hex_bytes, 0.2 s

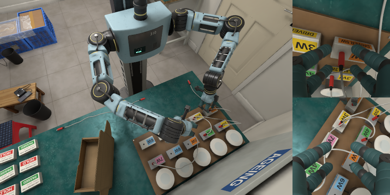R 197 625 189, 48 81 33, 80 -26 -53, 27, tips 19 -22 131, 19 22 131, -19 23 131, -19 -22 131. L 381 750 334, 23 93 -27, 75 0 66, 28, tips 19 22 131, 19 -22 131, -19 -22 131, -19 23 131. Base. Camera 816, 2 88 47, 100 -2 0

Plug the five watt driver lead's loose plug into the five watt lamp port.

8247CC7FF83182A80AC158008008008008008008008008008008008007F58077E58188377D8C01800800800800800800800800800800800800800800800
